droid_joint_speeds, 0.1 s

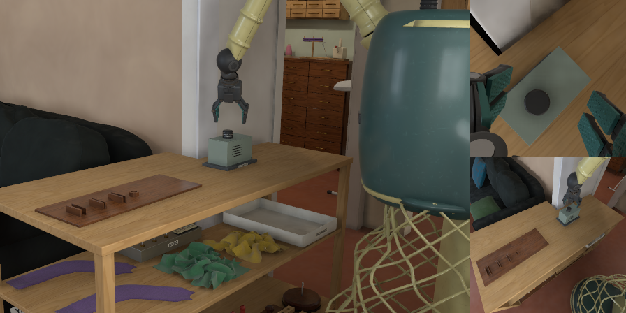R joints 147 4 -9 119 131 30 120, 638 -417 920, 3 -42 -91, -100 -7 0, 90. Torso joints 577. Base. Camera 282 1478 1230, 17 -96 -23, -98 -18 3

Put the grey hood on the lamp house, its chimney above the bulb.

[0.42, -0.05, 0.03, 0.35, 0.03, 0.10, -0.02, 0.20, -0.001, 0.000, 0.000, 0.00]
